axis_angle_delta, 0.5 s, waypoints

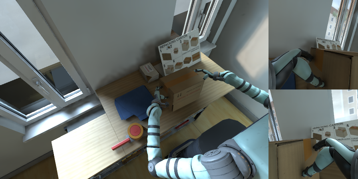R 497 -163 164, 21 85 -47, 96 -10 26, 70, tips 8 -2 104, 15 81 105, 3 80 105. L 511 104 164, 10 -87 -48, -97 1 -23, 70, tips 8 2 104, 16 -81 105, 3 -80 105. Base. Camera 132 485 983, 52 -21 -83, -47 -88 -7

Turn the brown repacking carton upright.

right position: 0.1 0.7 1.1; rotation: 0.05 1.00 0.03 21.6; gripper: 6.9; thumb: 1.3 0.0 0.0; index: 0.4 -0.2 0.0; middle: 0.0 0.0 0.0
left position: -0.4 -0.2 1.0; rotation: 0.03 1.00 0.04 21.8; thumb: 1.1 0.0 0.0; index: 0.5 0.1 0.1; middle: 0.0 0.0 0.0
